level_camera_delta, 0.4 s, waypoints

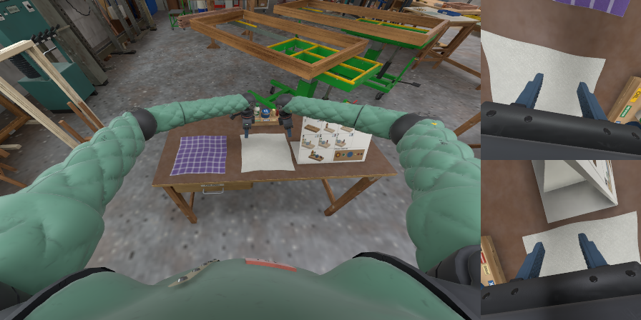R 294 668 739, 34 94 1, 2 0 -100, 57. L 34 670 733, 0 100 0, -2 0 100, 57. Base. Head -3 52. Camera 1641, 0 79 61, 100 0 0

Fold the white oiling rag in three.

R502617521 L497617518500500500500 B500500500
